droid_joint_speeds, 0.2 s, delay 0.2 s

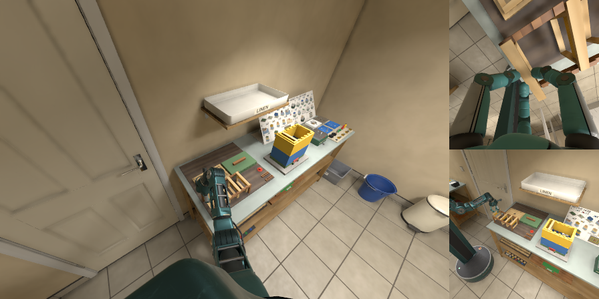R joints -65 31 72 31 -79 124, 255 485 993, 5 0 -100, 51 -86 2, 19, tips 0 -16 151, 19 11 152, -14 8 151. Torso joints 839. Base. Head 55 42. Camera 78 69 1741, 43 61 -67, 82 -57 0

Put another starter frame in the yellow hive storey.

[0.00, 0.11, 0.36, -0.01, -0.41, 0.24, 0.98, 0.000, 0.000, 0.000, 0.000, 0.000, 0.000, 0.000, 0.000, 0.000, 0.000, 0.000, 0.000, 0.00, 0.00, 0.00]
